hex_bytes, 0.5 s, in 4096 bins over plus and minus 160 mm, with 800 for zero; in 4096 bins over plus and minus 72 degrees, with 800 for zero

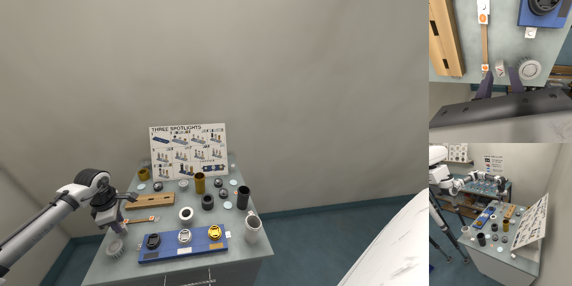R -354 532 301, 0 100 0, 41 0 -91, 33. Base. Camera 1485, 0 51 86, 100 0 0

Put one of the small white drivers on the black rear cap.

80780492B8007FF7F6B2F800800800
